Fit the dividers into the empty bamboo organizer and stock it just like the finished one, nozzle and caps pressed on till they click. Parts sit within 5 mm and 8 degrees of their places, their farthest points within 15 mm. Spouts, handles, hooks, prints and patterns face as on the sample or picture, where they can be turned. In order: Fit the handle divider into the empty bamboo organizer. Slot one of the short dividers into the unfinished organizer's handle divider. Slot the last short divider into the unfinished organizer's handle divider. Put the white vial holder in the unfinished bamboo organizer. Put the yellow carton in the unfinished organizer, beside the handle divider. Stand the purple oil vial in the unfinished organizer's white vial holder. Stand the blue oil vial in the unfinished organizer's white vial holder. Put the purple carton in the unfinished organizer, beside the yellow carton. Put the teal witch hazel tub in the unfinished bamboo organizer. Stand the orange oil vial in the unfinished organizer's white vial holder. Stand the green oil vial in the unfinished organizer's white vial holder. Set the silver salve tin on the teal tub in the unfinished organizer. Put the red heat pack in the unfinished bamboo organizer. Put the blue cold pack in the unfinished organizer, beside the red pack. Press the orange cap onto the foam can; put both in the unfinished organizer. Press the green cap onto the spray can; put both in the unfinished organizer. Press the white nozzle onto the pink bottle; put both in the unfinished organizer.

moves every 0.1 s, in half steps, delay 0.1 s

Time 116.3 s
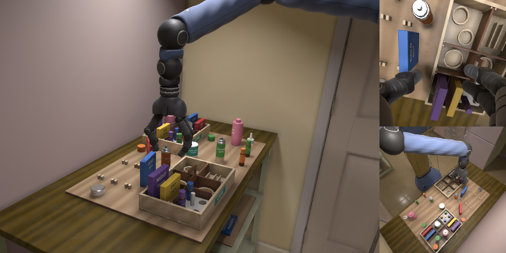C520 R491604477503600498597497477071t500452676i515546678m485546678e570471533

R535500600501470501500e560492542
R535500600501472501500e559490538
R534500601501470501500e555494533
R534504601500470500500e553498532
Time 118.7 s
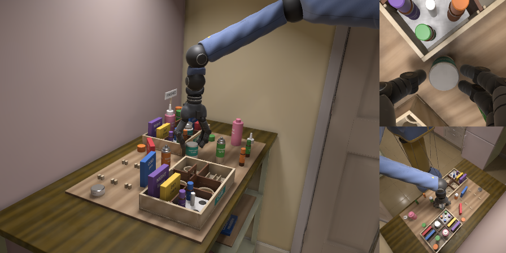C520 R510625538500600500592500539054t500461676i515538678m485538678e603484556

Rt500505500i500495500m500495500
Rt500505500i500495500m500495500
Rt500501500i500499500m500499500
R500494497t500504499i500497499m500497499
R501480496t500507498i500494499m500495499
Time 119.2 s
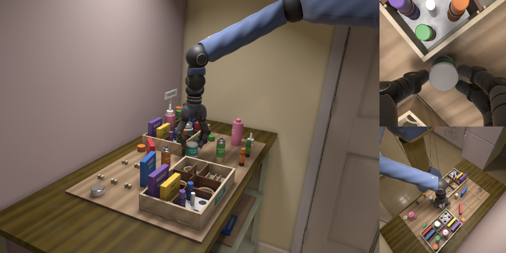C520 R510625538500600500592500539046t500465677i515534678m485533678e603484555

R502462493500498500500t500510497i500492498m500492498
R503440475500492500500m500493498
R508426453500488500500t500510497i500492498m500492498
R508428431500482500500t500510498e497460494
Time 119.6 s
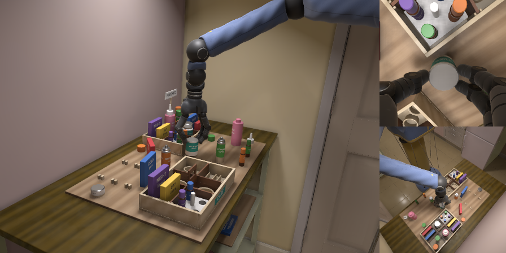C520 R510618536500600500591500542043t500467676i515533678m485532678e605480556

R511440414501476499500e487462490
R512454403501472499500e479472487
R512462400500472500500e479480487
R513464401499472499500e479478487
